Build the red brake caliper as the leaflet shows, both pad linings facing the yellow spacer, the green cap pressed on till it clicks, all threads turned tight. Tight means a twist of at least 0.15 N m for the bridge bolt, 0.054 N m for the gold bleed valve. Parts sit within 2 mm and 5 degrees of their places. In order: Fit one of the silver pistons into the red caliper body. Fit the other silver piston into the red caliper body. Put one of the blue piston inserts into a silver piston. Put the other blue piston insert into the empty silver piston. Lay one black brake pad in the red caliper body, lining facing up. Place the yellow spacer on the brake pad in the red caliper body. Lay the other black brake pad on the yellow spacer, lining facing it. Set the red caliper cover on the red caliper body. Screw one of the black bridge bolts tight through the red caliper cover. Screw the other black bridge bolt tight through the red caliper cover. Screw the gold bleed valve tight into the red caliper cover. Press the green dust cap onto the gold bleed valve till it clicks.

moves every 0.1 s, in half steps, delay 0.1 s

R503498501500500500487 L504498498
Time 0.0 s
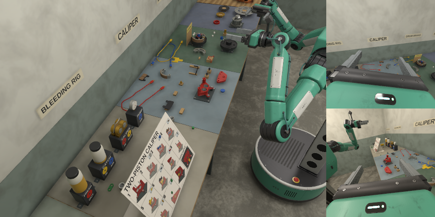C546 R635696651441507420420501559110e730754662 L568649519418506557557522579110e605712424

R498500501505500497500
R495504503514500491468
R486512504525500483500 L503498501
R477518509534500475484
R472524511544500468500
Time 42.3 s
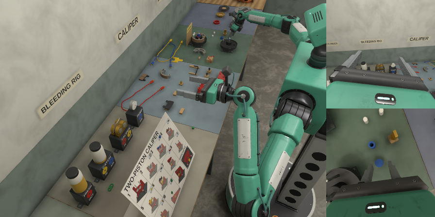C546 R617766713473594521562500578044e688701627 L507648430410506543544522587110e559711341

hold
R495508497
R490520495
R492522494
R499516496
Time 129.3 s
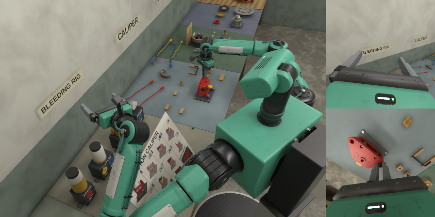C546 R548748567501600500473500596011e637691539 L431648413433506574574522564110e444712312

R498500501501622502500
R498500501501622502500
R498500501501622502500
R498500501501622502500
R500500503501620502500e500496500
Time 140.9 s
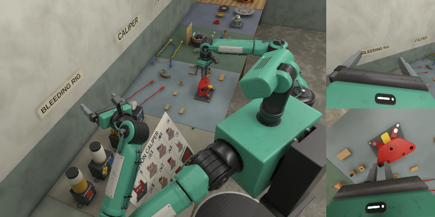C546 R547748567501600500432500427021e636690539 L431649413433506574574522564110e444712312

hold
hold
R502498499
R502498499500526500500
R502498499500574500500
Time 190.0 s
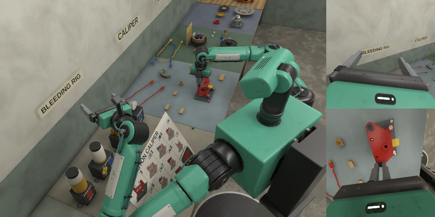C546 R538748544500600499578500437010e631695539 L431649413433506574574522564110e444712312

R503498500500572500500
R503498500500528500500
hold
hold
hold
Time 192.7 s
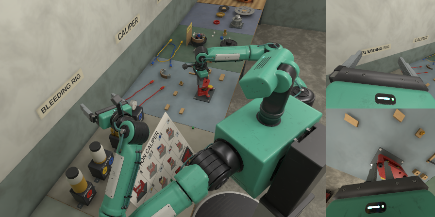C546 R537749545500600501451500587021e631693539 L430649413433506574574522564110e444712312

R503498500500380500500
R503498500500380500500
R503498500500380500500
R502498499500380500500
R502498499500382500500e500494500
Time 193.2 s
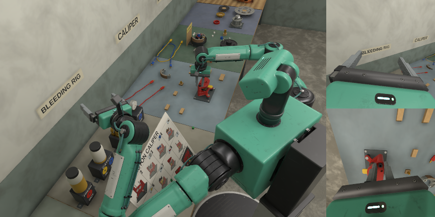C546 R538748545500600501400500496021e631693539 L431648413433506574574522564110e444711312

R502500499500380500500
R503498500500380500500
R504500499500406500500
R504498499500454500500
hold
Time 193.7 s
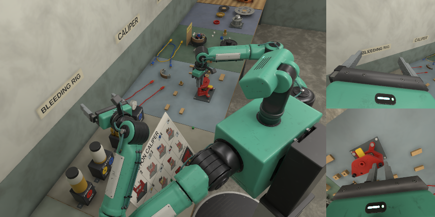C546 R538749545499600500446500416021e632692539 L430649413433506574574522564110e444712312

R502498499
hold
R502498499500500500478
hold
hold
hold
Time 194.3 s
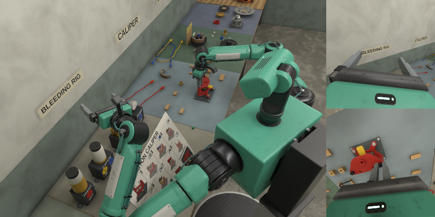C546 R538748545500600500448500415011e631692539 L431649413433506574574522564110e444712312

R502498499500528500500
R502498499500574500500
R502498499500608500500
R502498499500618500500e500498500
R502498499500620500500
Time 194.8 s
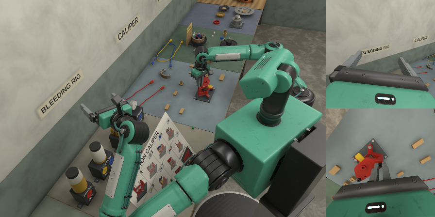C546 R538748545500600500410500456010e631693539 L431649413433506574574522564110e444712312

R502498499500620500500
R502498499500620500500
R502498499500620500500
R502498499500622500500
R502498499501622502500e500498500
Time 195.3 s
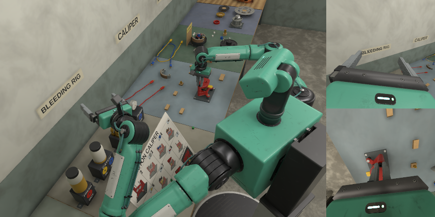C546 R538749545501600500421500561010e631694539 L431649413433506574574522564110e444712312

R502498499500620500500
R502498499500620500500
R502498499500622500500
R502498499500620500500
R502498499500620500500e500500500
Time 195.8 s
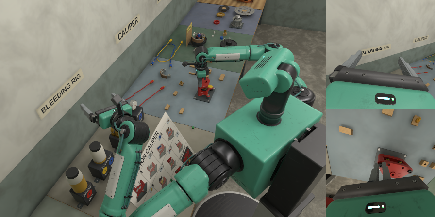C546 R538749545501600500519500598010e631694539 L431649413433506574574522564110e444712312

R502498499500622500500
R502498499500620500500
R502498499500620500500
R502498499500620500500
R502498499500620500500e493500501
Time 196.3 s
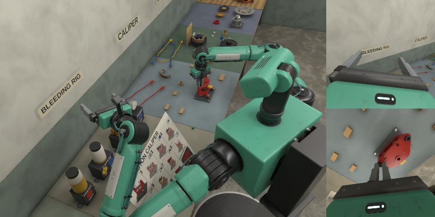C546 R538749545500600499596500527010e631695539 L431649413433506574574522564110e444712312

R502498499500620500500
R502498499500622500500
R502498499500476500500
hold
hold
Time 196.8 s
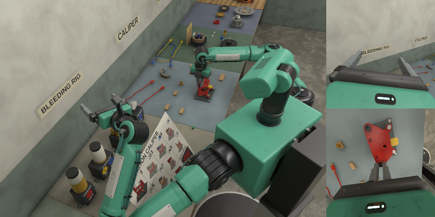C546 R538749544500600499596500474011e631695539 L431648413433506574574522564110e444712312

hold
hold
R503498500500500500510
hold
hold
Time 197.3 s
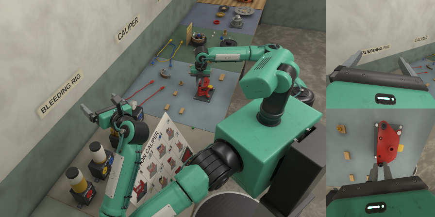C546 R538749545500600499599500485021e631695539 L430649413433506574574522564110e444712312

hold
R502496499
R502480499
R503464500
R500452503
R496452508501494502503
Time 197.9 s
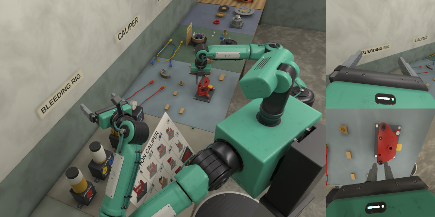C546 R538742545500600500599500484021e631693539 L431649413433506574574522564110e444712312

R491464515500466500500
R488480520500436500500
R480492529500410500500
R474498538501392502504e467490501
R471500544501384502500
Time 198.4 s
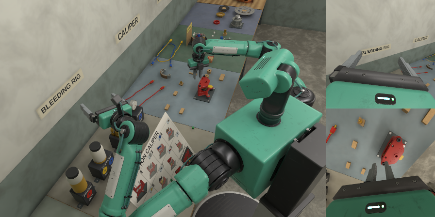C546 R533738552500600499589500545028e625690540 L430649413433506574574522564110e444712312

R469500545500382500500
R469504545500382500500
R471508544501380502500
R473512543500382503500
R474512541500382503500
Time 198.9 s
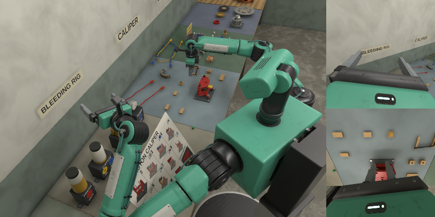C546 R524739564500600499502501600028e614690539 L430649413433506574574522564110e444712312

R476516540501382502500
R474520538501380502500
R474524538501380502500
R478524536501382502500
R479524532501384502500
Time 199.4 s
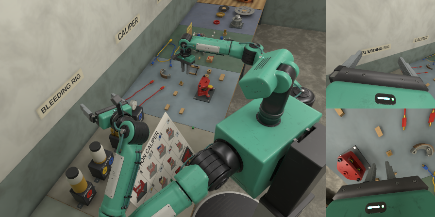C546 R517745574500600499413501549028e603692537 L430649413433506574574522564110e444712312

R483528529500390500500
R484538525500418500500
R486550524501450502500
R491554515501476502500
R499550506
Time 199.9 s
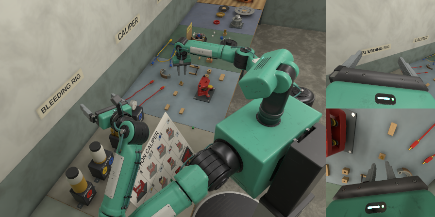C546 R512757581501600499401501487028e593697533 L430649413433506574574522564110e444712312

R503536500
R503522497
R503508497
R503502497
R503500500
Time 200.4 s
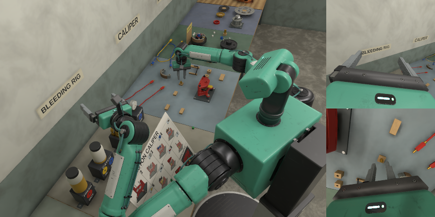C546 R512762581500600500401500486028e592699533 L430649413433506574574522564110e444712312

hold
hold
R503498497
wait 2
R503500500
R500510497500502500500
R498522494501504502500
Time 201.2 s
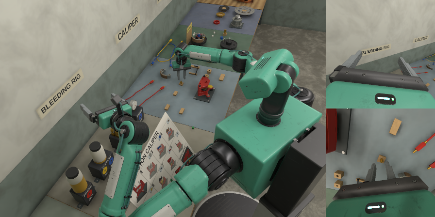C546 R512763581500600500401500487028e592700533 L430649413433506574574522564110e444712312

R499528496
R502526499
R502518499
R503512500
R504506499
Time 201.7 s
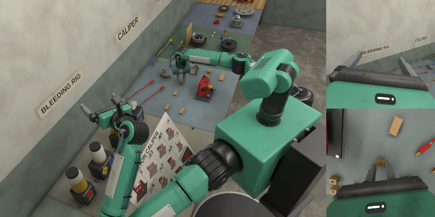C546 R511769580500600500401500488028e591703532 L430649413433506574574522564110e444712312

R504504499
hold
hold
R502498499500500500472
hold
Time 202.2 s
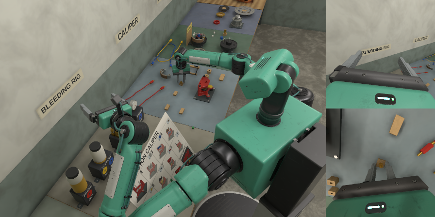C546 R511771580500600500401500488028e591703532 L430649413433506574574522564110e444712312

hold
hold
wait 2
R503480497
R503460497
R507436497
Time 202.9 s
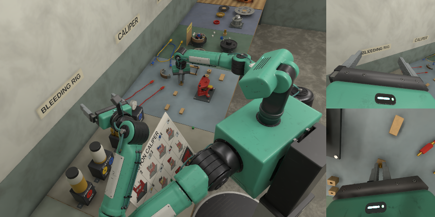C546 R511768580500600500401500488011e592702533 L430649413433506574574522564110e444712312

R514420492500498500500
R531410478500480500500
R552410463500462500500
R574420451498448501500
R585432442497442500500
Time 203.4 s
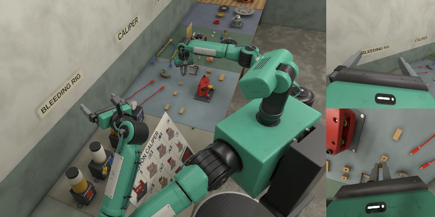C546 R519747575500600501405500470011e609692538 L430649413433506574574522564110e444712312

R592448436499440498500
R594466432499440498500
R588484434499440498500
R577498443499446498500
R559510458499464498500
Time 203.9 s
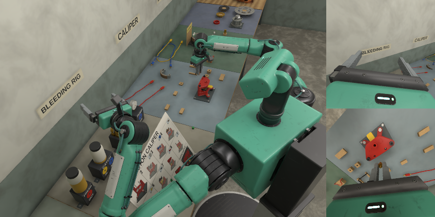C546 R542737558500600501434501425011e635689539 L431648413433506574574522564110e444712312

R540518473497482500500e540500496
R520520487e516502497
R506516495500498500500
R503512497
R502506499
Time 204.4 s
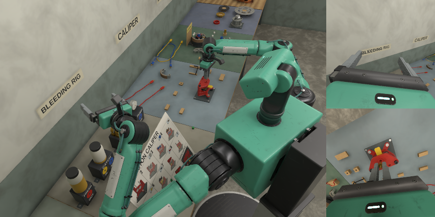C546 R548742553500600500443500418011e641690538 L431649413433506574574522564110e444712312

R502502499
hold
hold
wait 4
R502500499
R503504500499500498500
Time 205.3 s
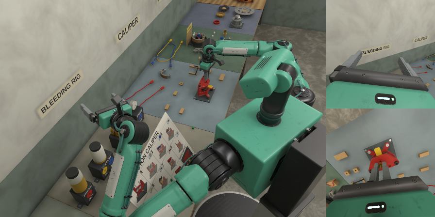C546 R548742553500600500443500418011e641690538 L431649413433506574574522564110e444712312

R503508500
R502508499
R502508499
R502508499
R503508500
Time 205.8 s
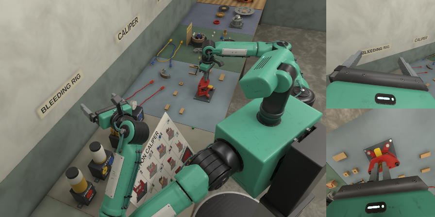C546 R548745553501600500443500418011e641691539 L431649413433506574574522564110e444712312

R503508500
R502508499
R502510499
hold
R504504499
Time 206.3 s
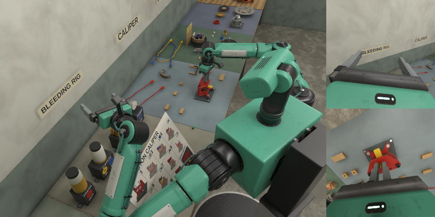C546 R548747554501600500443500418011e640692539 L430649413433506574574522564110e444712312

hold
R503498500
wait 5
R502498499500508500500
R502498499500550500500
R502498499501594502500
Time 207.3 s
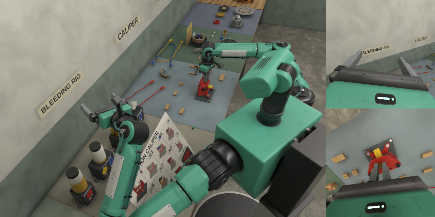C546 R548747554501600500432500427011e640692538 L431649413433506574574522564110e444712312

R502498499501616502500
R502498499501620502500
R502498499501620502500
R502498499501620502500e500500500
R502498499500620500500
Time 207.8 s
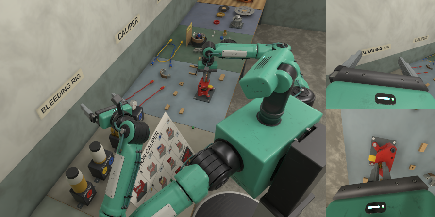C546 R548747554500600500403500526011e641694538 L431648413433506574574522564110e444712312

R502500499500622500500
R502500499501620502500
R502500499501620502500e500500500
R502498499500620500500
R502498499500622500500
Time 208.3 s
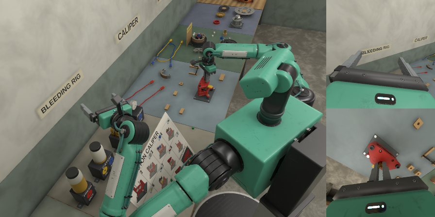C546 R549747553500600500469500595011e641694538 L431648413433506574574522564110e444712312

R500498500500622500500
R500498500500622500500
R500498500501622502500e500500500
R500500500501620502500
R501498502500620500500
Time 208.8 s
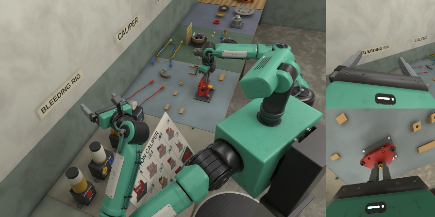C546 R549747553500600500579500562011e641695538 L431648413433506574574522564110e444712312

R501498502500622500500
R501498502500622500500
R501498502500622500500e500500500
R503498500500620500500
R503498500500622500500
